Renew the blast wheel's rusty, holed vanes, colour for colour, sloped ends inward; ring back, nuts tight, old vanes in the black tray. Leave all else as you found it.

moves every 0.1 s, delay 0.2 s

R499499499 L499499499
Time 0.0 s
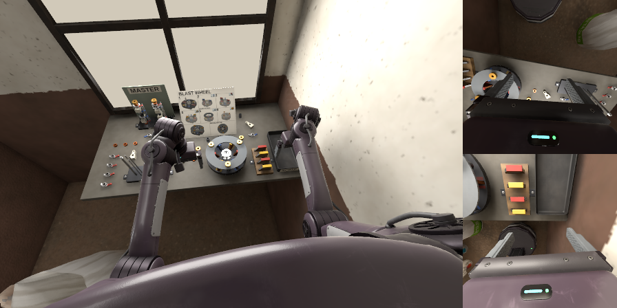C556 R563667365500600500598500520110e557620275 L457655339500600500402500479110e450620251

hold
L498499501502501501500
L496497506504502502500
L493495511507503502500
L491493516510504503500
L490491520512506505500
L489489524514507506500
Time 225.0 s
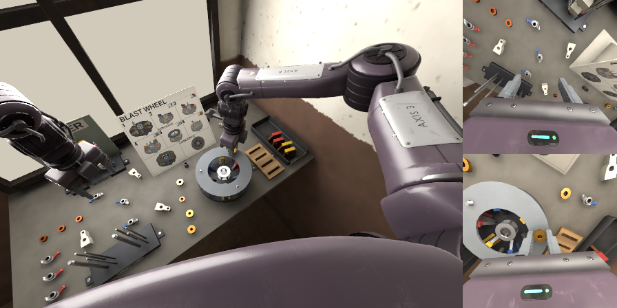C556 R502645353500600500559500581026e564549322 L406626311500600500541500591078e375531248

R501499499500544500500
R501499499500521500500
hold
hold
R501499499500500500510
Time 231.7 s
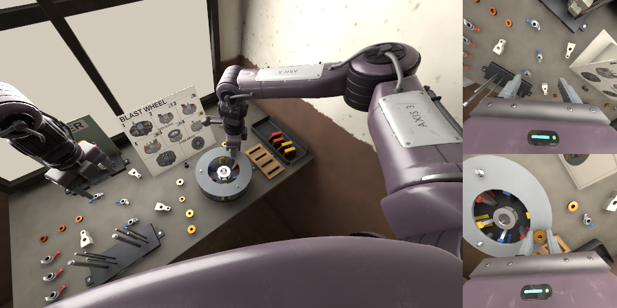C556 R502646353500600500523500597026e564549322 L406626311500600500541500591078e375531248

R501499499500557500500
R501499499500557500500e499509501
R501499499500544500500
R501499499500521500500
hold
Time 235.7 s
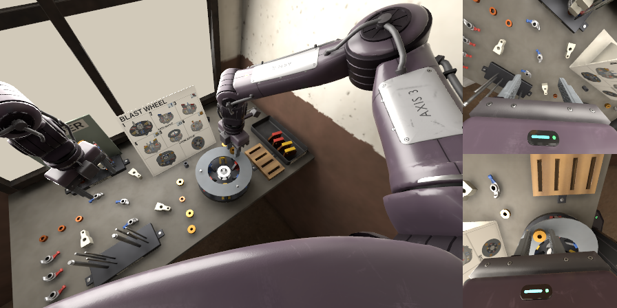C556 R502645353500600500562500421036e558536322 L406626311500600500541500591078e375531248

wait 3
R502499499
hold
R502499499500504500500
R502499499500524500500
R502499499500546500500
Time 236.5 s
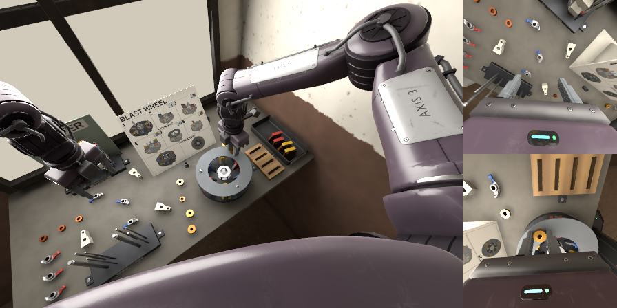C556 R502646353500600500561500421026e558537322 L406626311500600500541500591078e375531248

R502499499500555500500
R502499499500556500500
R502499499500557500500
R502499499501557500500
R502499498501557500500
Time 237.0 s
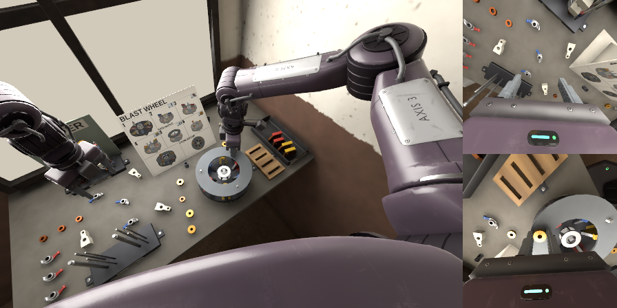C556 R502646353500600500477500403026e563545322 L406626311500600500541500591078e375531248

R502499498500557500500
R502499498500556500500e499505501
R501499498500556500500e496499501
R501499498500557500500e496499501
R501499498500557500500e497502501
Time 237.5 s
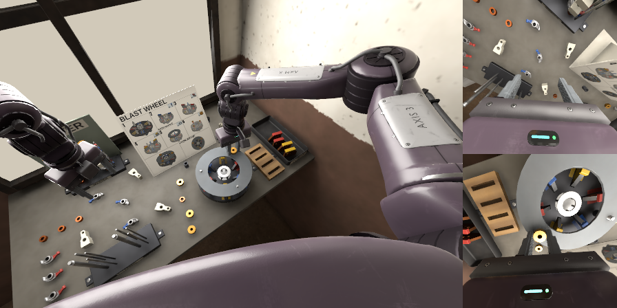C556 R502646353500600500403500475026e564549322 L406626311500600500541500591078e375531248

R501499498500556500500e497501501
R501499498500556500500e497500501
R501499498500557500500e497500501
R501499498500557500500e496499501 Le501500503
R501499498500556500500e497502500 Le501499503
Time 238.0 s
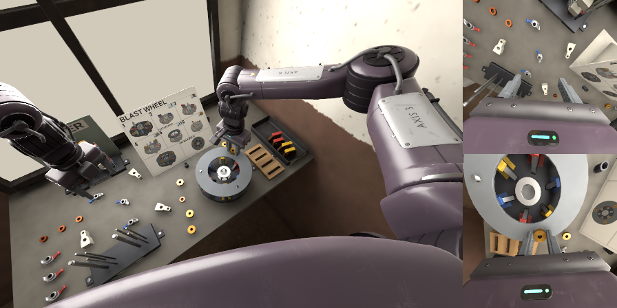C556 R502646353500600500433500574026e564549322 L406626311500600500541500591078e375531248

R501499498500556500500e496501500 Le501499503
R500499498500557500500e496501501
R500499499500557500500e496501501
R500499499500557500500e497503500 Le501501503
R501499499500557500500e498502501
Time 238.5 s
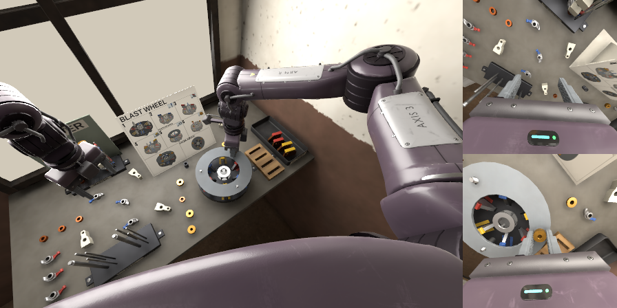C556 R502646353500600500534500594026e564550322 L406627311500600500541500591078e375532248

R501499499500557500500e498504501
R501499499500553500500
R501499499500533500500
hold
hold
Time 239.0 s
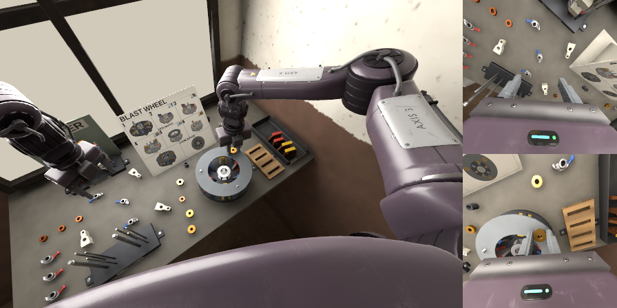C556 R502646353500600500596500527026e565552322 L406626311500600500541500591078e375531248

hold
R501499499500500500510
hold
hold
hold
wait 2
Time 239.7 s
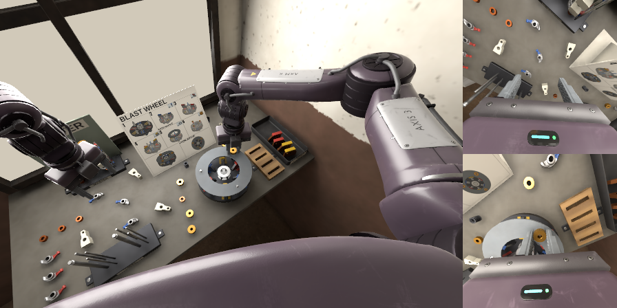C556 R502646353500600500598500517026e565552322 L406626311500600500541500591078e375531248

R501499499500487500500
R501499499500465500500e494490501
R501500499500450500500
R501500499500446500500
R502500499500446500500
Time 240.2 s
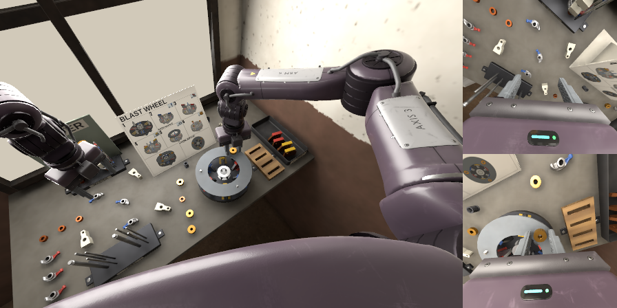C556 R502646353500600500586500550036e564549323 L406626311500600500541500591078e375531248

R502499499500446501500e494486500
R501499499500445501500
R501499499500445500500
R501499499500445500500
R501499500500445500500e490484498
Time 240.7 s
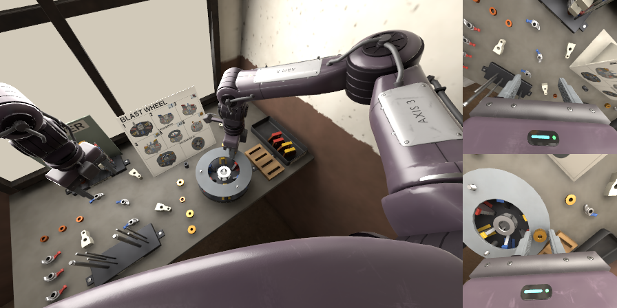C556 R502647353500600500500500600036e561543323 L406627311500600500541500591078e375532248

R501499499500446500500
R502499499500446500500e495497500
R501499499500445501500e501504501
R502500499500445501500e498504501
R502500499501445500500e498500500
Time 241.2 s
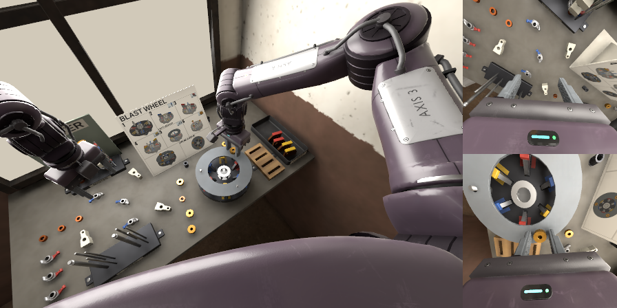C556 R502646353500600500419500559036e558537322 L406626311500600500541500591078e375531248

R501499499501446500500e499501500
R500499499500446500500e499501500
R501499499500445500500e498500500
R502499499500445500500e497503501
R501500499500445500500e498503501
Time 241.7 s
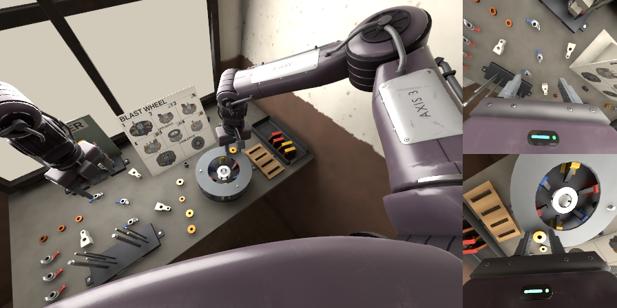C556 R502646353500600500409500460036e559537322 L406626311500600500541500591078e375531248

R501500500500445500500e496500500
R501499499500445500500e497500500
R501499499500446500500e499500500
R501500499500445500500e499500500
R501499499499445500500e499501500
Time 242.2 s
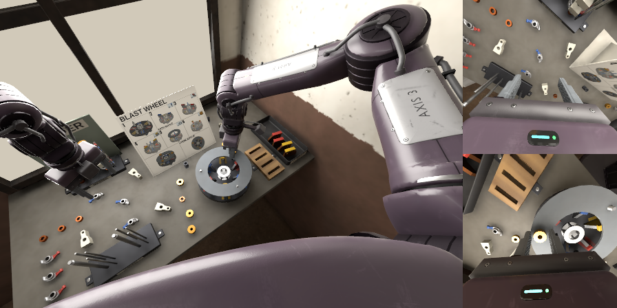C556 R502646353500600500500500400036e558537322 L406626311500600500541500591078e375531248

R501499499499445500500
R501500499500458500500
R501499499500480500500
hold
hold
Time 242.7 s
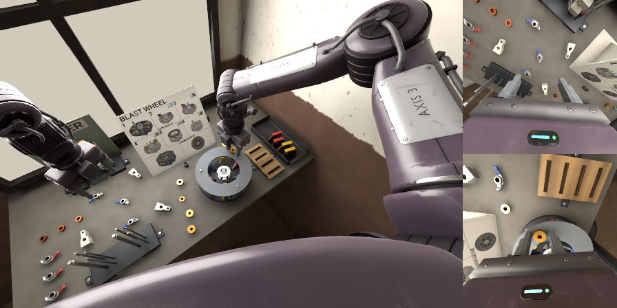C556 R502646353500600500576500436036e557535322 L406626311500600500541500591078e375531248

hold
R502499499501500500464
hold
hold
R501500499
hold
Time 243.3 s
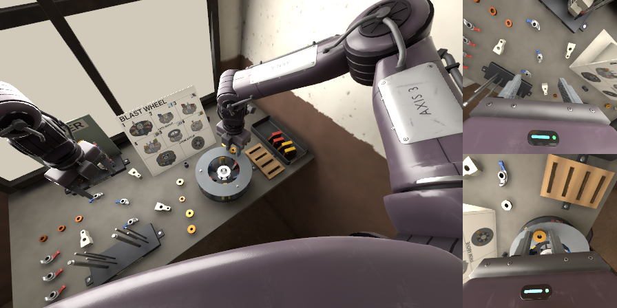C556 R502646353500600500579500439036e557534321 L406626311500600500541500591078e375531248

hold
R501500499499513500500
R501500499500536500500
R501500499500552500500
R502500499500557501500
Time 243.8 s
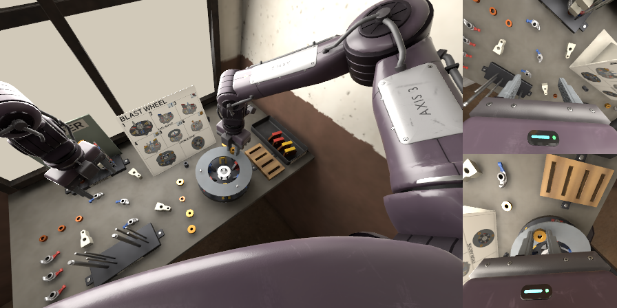C556 R502646353500600500569500428025e558536322 L406626311500600500541500591078e375531248

R502500499500557501500
R502500499500556500500
R502500499500556500500
R502500499500557500500
R502500499500557500500
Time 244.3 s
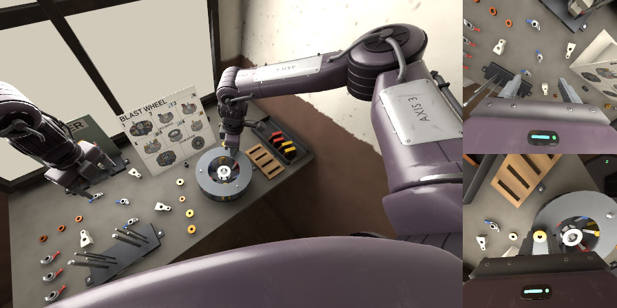C556 R502646353500600500470500405025e563545322 L406626311500600500541500591078e375531248

R501500498500557500500e500510501
R501500498500557500500e498505501
R501500498500556500500e498504500
R501500498500556500500e498503500
R501500498500557500500e497500501
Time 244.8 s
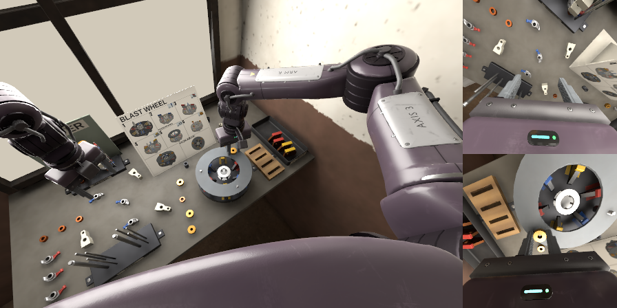C556 R502646353500600500402500483025e564550322 L406626311500600500541500591078e375531248

R501500498500557500500e497501501
R501500498500556500500e496498501
R501500498500556500500
R501500498500557500500e497501501
R501500498500557500500e496499501
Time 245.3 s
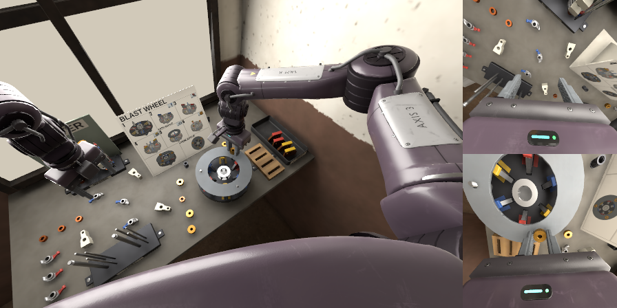C556 R502646353500600500438500579025e564550322 L406627311500600500541500591078e375531248

R501500499500556500500e496500501
R501500499500557500500e497504501
R501500499500557500500e497503501
R501500499500557500500e497500500
R501499499500500500500e497500501
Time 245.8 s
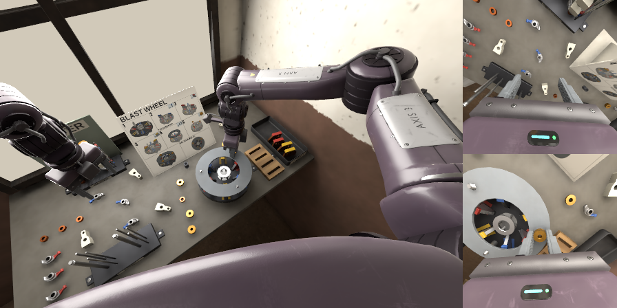C556 R502646353500600500531500595025e564550323 L405627311500600500541500591078e375531248

Re498503500
hold
hold
hold
R501499499500502500500
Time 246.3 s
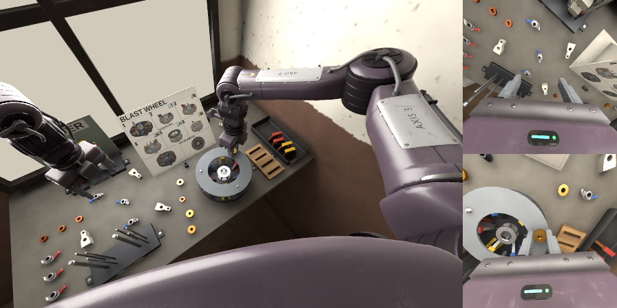C556 R502646353500600500550500587025e564551322 L406627311500600500541500591078e375531248

R501499499500515500500e496495500 Le501500503
R501499499500529500500
R501499499500538500500e498502501
R501499499500542501500e499498500
R501499499500538501500
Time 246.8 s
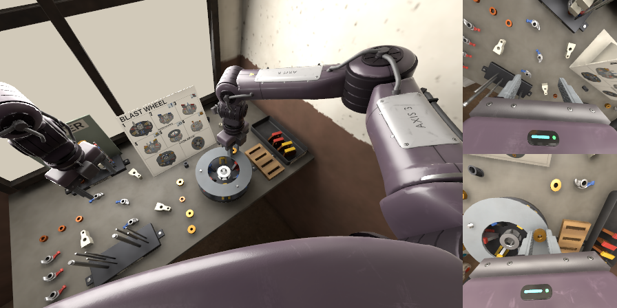C556 R502646353500600500573500569026e564550323 L405626311500600500541500591078e375531248

R501500499500529500500
R501500499500516500500
hold
R501500499500501500500
hold
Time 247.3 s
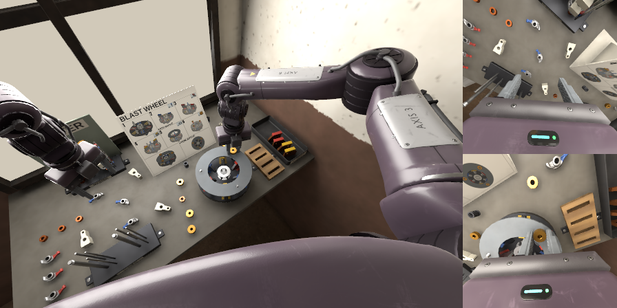C556 R502646353500600500597500525025e564551323 L405626311500600500541500591078e375531248

R501500499500500500517
hold
hold
hold
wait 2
R501496498
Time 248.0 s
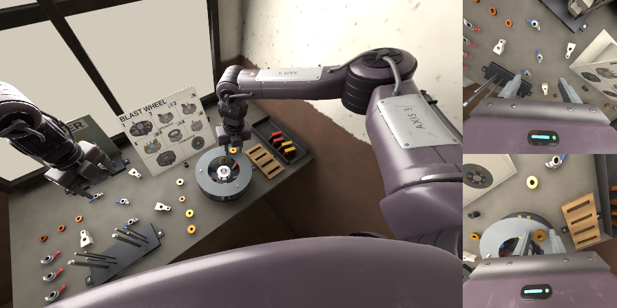C556 R502646353500600500597500525042e564551323 L405626311500600500541500591078e375531248

R501483498500499500500e498486500
R499470496500495500500e499473499
R492472486501480500500e495476499
R485482476500464500500e489484500
R480491472500456500500e486486500
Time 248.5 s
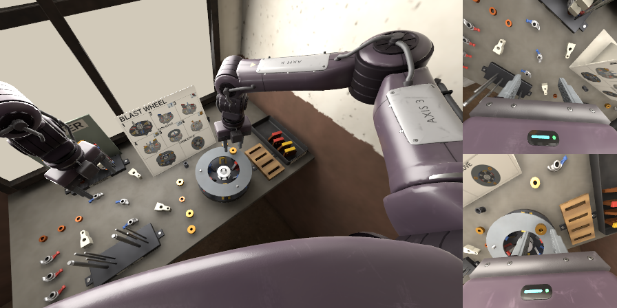C556 R500636350500600500592500538042e564542322 L405626311500600500541500591078e375531248

R480497471500454500500
R480499470500454500500
R480499471500454500500
R481500470500454500500e479492499
R480499470500454500500e476488497
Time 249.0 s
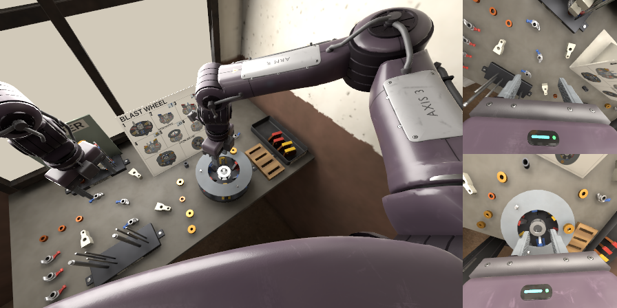C556 R488635335500600500530500595042e556537322 L406626311500600500541500591078e375531248

R480499470500454500500
R480499471500454500500
R481500471499454500500
R480500471499454500500
R480499470500454501500
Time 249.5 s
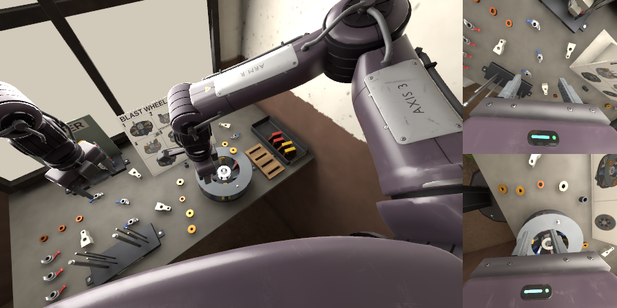C556 R477635319500600500445500583042e543531320 L406626311500600500541500591078e375531248

R480499470500454501500
R481502471500454500500
R482508473500457500500
R488522481500471500500
R494535491500486501500
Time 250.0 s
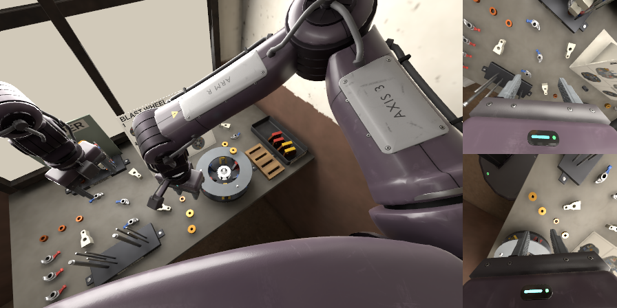C556 R466636303500600500401500512042e528528315 L406626311500600500541500591078e375531249

R499541497500495501500e485523499
R501540499e491529502
R501534499e495534503
R502527499e499530503
R502514499e501518502
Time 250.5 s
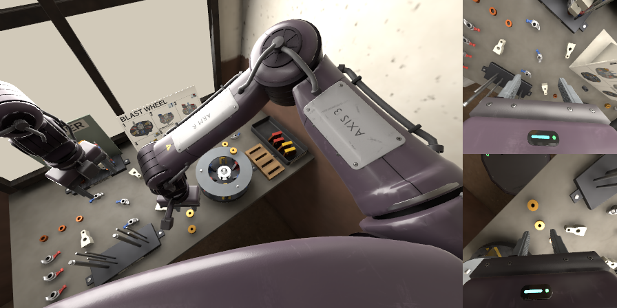C556 R464657301500600500400500499042e521542315 L406626311500600500541500591078e376531249

Re500507500
R501499499
hold
R501501499
R500508500e500513501
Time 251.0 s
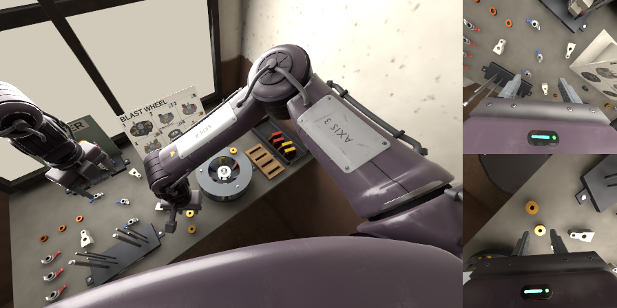C556 R464661301500600500400500499042e522547316 L406626311500600500541500591078e376531249

R500514500e500523501
R500516499e499519499
R501514499e500517499
R501508499e502512500
hold
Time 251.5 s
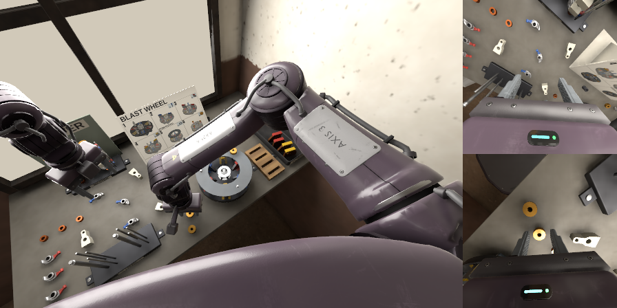C556 R463668301500600500400500499042e522555316 L406626311500600500541500591078e376531249

hold
hold
R501500500500500500460
R501500500500500500460
R501500499500500500460
hold
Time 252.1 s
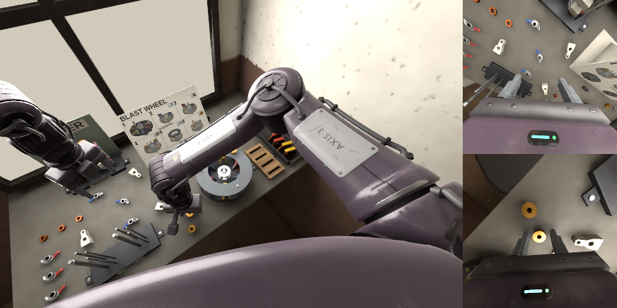C556 R463668301500600500400500499042e522556316 L406626311500600500541500591078e376531248

hold
R502499499500500500467
hold
hold
R501496499
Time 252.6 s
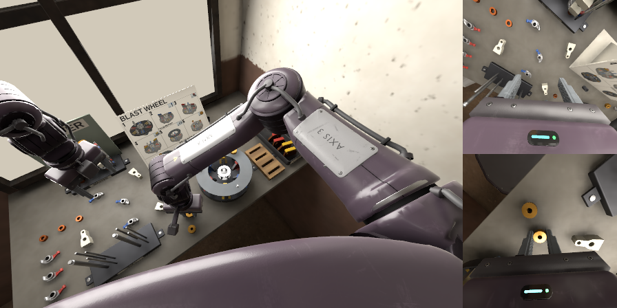C556 R463668301500600500400500499026e522556316 L406626311500600500541500591078e376531249

R501481499
R501464500
R501450500
R501443500500498500500
R503447504500487500500
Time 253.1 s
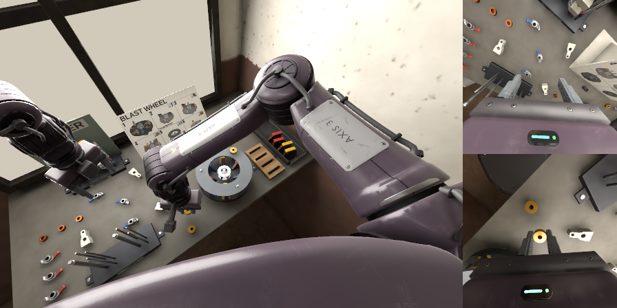C556 R463657301500600500400500499026e524551317 L406626311500600500541500591078e376531248

R505457509500475500500e508465498
R506476514500463499500e506470497
R507492518500455500500e502480496
R506499520500452500500 L501500499
R507500521500451500500
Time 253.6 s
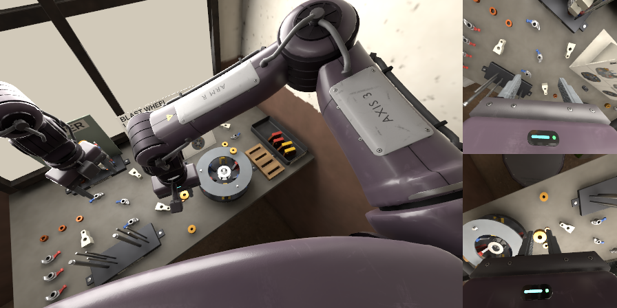C556 R465637306500600500411500455026e530533317 L406626311500600500541500591078e375531249

R508500519500451500500
R508499519500451501500
R507499519500451501500
R507499519500452500500e494486492
R507499519500452500500e493487492
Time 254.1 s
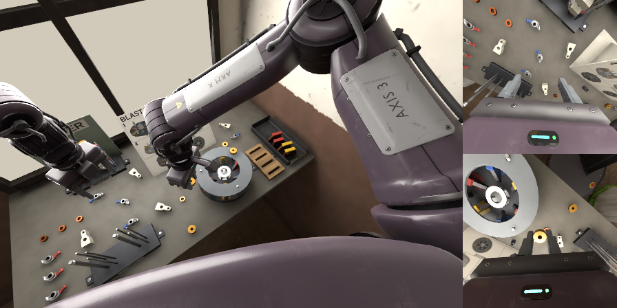C556 R469637317500600500483500402026e531525315 L406627311500600500541500591078e375531249

R507499520500451500500e500497499
R507499519500451500500e504504503
R508500519500452500500e506508505
R507505515500461500500e505513507
R505510510500472500500e500514506
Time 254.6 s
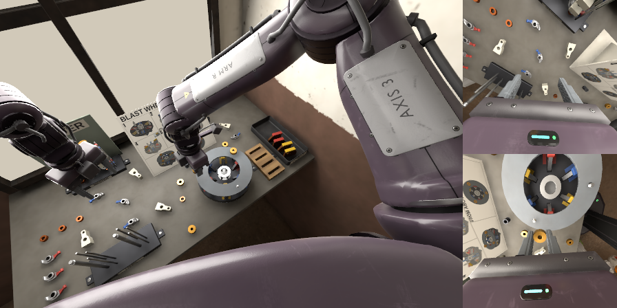C556 R472637328500600500569500427026e531520313 L406627311500600500541500591078e376531249

R502513505501484500500
R501513500
R501508499
hold
hold
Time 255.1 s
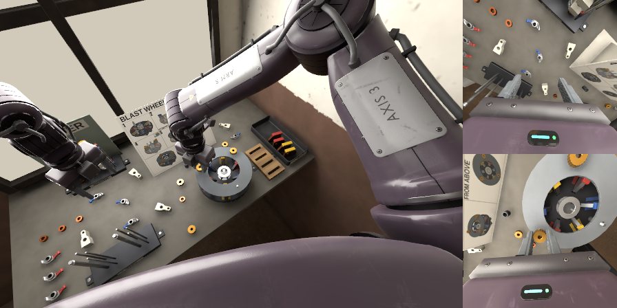C556 R473643333500600500590500456026e532527316 L406627311500600500541500591078e376531248

hold
hold
R501501498
R501502498
R501503498
R501503499
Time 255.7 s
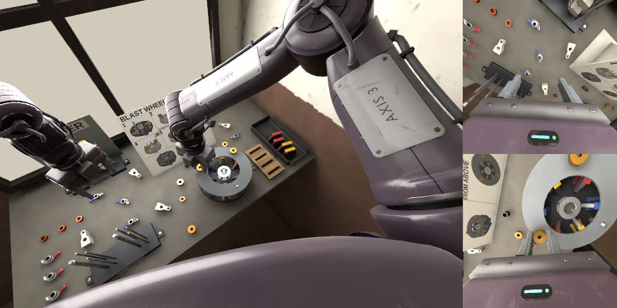C556 R473643333500600500590500456026e531527316 L406627311500600500541500591078e375531248

R501503499
R501503499
hold
hold
R501500499499524501500
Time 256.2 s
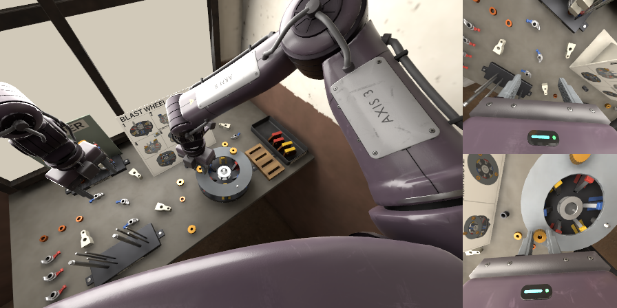C556 R473645332500600500590500456026e531528316 L406627311500600500541500591078e375531248

R501500499499548501500
R501500499500556500500
R501500498500557500500
R501500498500557501500
R501500498500557501500
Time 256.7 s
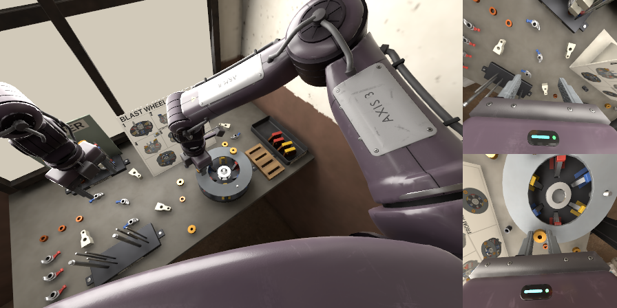C556 R473645332500600500552500414026e534533319 L406627311500600500541500591078e375531248

R501500498500557500500
R501500498500557500500
R501500498500557500500
R501500498500557500500e503514502
R501500498500556500500
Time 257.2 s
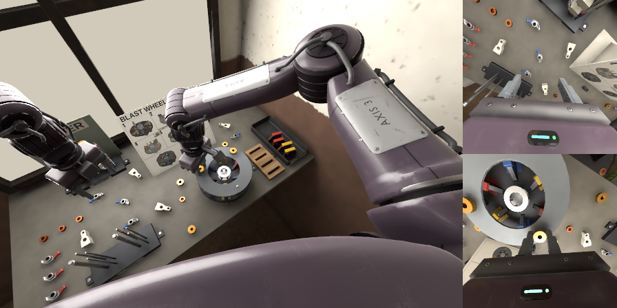C556 R473645332500600500448500414026e539543321 L406627311500600500541500591078e375531248

R501500498500556500500e499507500 Le502499504
R501500498500557500500e498502499
R501500499500557500500e498503500 Le501499502
R501500499500557500500e498502500
R501500499500557500500e498503500 Le500502502
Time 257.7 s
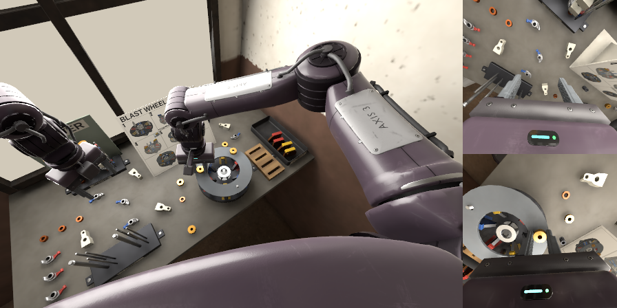C556 R473645332500600500401500516026e541548322 L406627311500600500541500591078e375531248

R501500499500557500500e498501500
R501500499500557500500e497499499 Le501501503
R501500499500556500500e498501500
R501500499500556500500e498502500
R501500499500557500500e498503500
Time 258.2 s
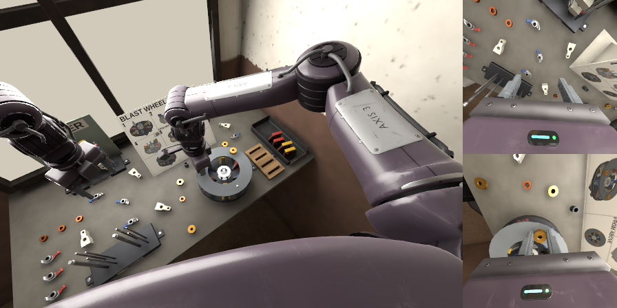C556 R473645332500600500468500595026e541548322 L406626311500600500541500591078e375531248

R501500499500557500500e498502500
R501500498500557500500e498502500
R501500498500553500500e498501500
R501500498500533500500
hold
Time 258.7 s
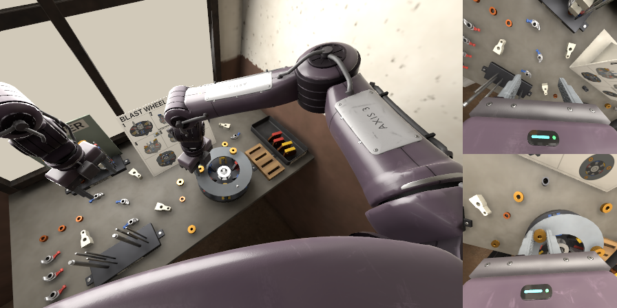C556 R473645332500600500561500580026e541549322 L406627311500600500541500591078e375531248

hold
R501499498500500500500
hold
R501500498500499500510
hold
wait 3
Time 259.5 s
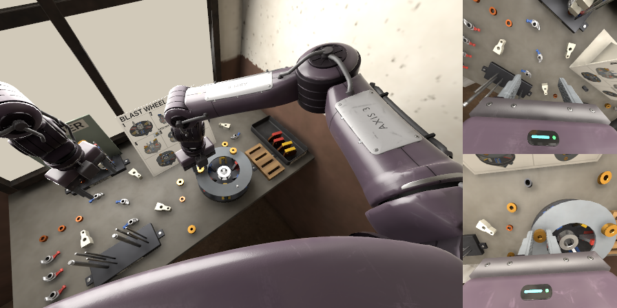C556 R473645332500600500581500559026e541549322 L406626311500600500541500591078e375531248

R501499500500500500500
R501499500500496500500
R501499499500476500500
R502499499500456500500e493486498
R502499499500447500500
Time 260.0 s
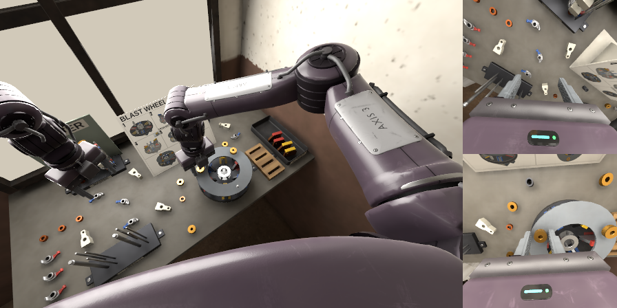C556 R473645332500600500576500565036e541549322 L406626311500600500541500591078e375531248

R501499499500445500500
R501499499500444501500e490484496
R501499500500444501500
R502499500500445500500
R502499499500445500500
